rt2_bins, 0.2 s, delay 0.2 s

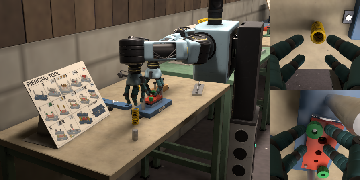R 371 -95 83, 0 0 -100, -100 -5 0, 27, tips 19 -21 131, 19 22 131, -19 21 131, -19 -21 131. L 366 158 119, -1 0 -100, -16 -99 0, 33, tips 19 25 131, 19 -25 131, -19 -25 131, -19 25 131. Base. Camera -237 1608 665, 37 -88 -30, -92 -38 -1

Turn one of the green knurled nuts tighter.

0 131 128 129 128 128 94 213 128 128 127 128 127 127 128 127 127 128 129 127 128 128 128 128 128 128 178 128 128 128 128 128 128 128 128 128 128 128 128 128 128 128
